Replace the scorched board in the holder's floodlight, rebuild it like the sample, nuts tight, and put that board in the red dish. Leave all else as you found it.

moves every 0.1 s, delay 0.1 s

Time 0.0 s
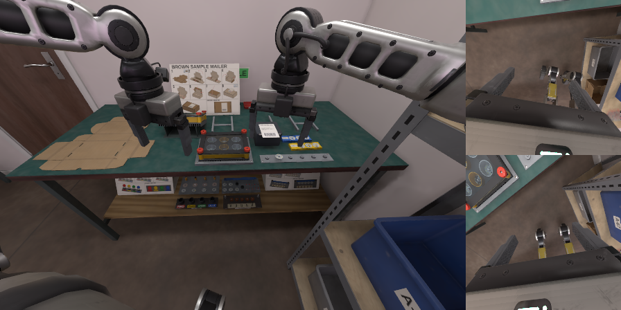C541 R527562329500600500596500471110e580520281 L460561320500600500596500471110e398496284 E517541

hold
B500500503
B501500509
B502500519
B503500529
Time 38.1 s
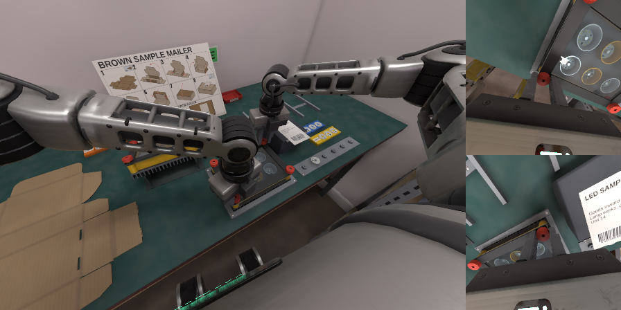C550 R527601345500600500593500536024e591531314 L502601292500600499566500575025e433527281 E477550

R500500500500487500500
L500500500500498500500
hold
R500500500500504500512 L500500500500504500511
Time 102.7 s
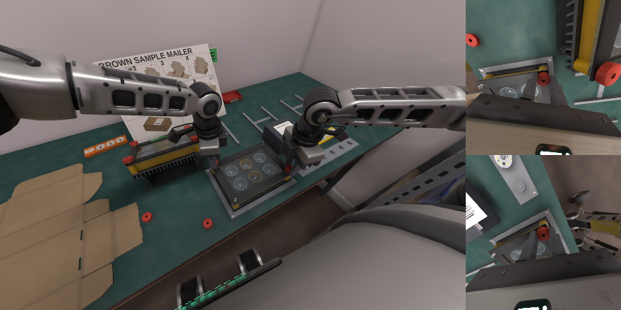C550 R544601316500600500536500407025e612534294 L485601322500600500489500599025e433518280 E477550

R500500500500442500500
R500500500500441500500
R500500500499441500500
R500500500500441500500
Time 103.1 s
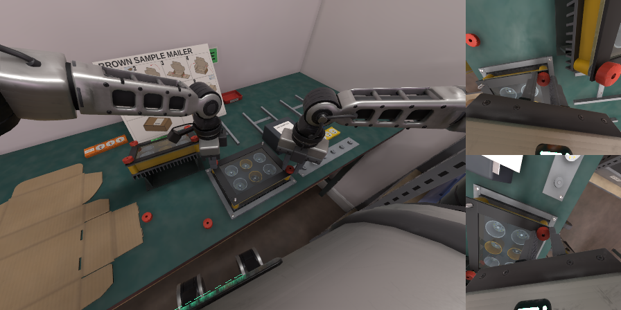C550 R544601316500600500594500467025e612534294 L485601322500600500489500599025e433518280 E477550

R500500500500441500500
R500500500500441500500
R500500500500445500500
R500499500500466500500
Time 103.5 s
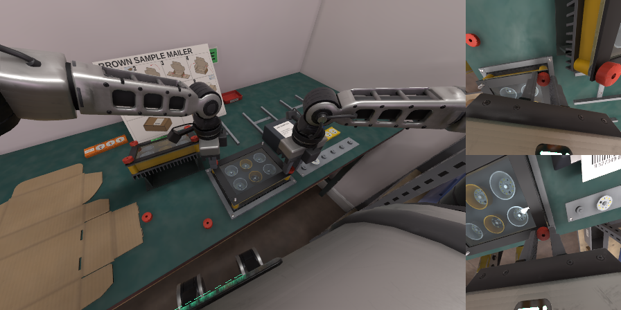C550 R544601315500600500586500551025e612534294 L485601322500600500489500599025e433518280 E477550

R500497500500488500500
R500498500500498500500
hold
hold
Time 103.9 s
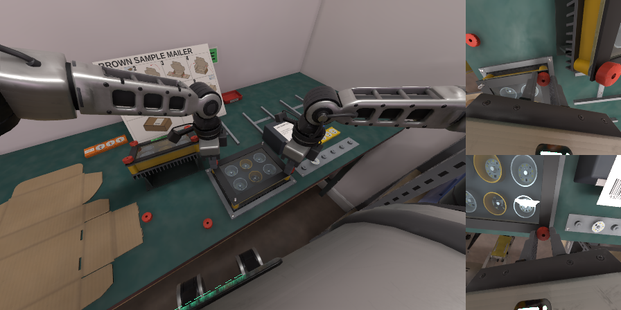C550 R544600316500600500566500575025e612534294 L485601322500600500489500599025e433518280 E477550

R500501500
R500502500500504500511
R500502500500524500500e499498502
R500501500500546500500
R500499500500557500500
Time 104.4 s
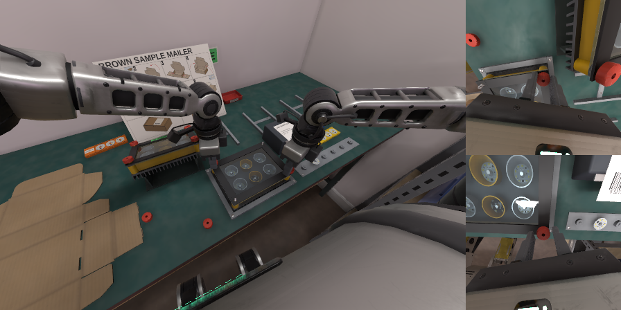C550 R544601315500600500577500564036e612534294 L485601322500600500489500599025e433518280 E477550

R500500499500559500500
R500500500500559500500
R500500500500558500500
R500500500500559500500
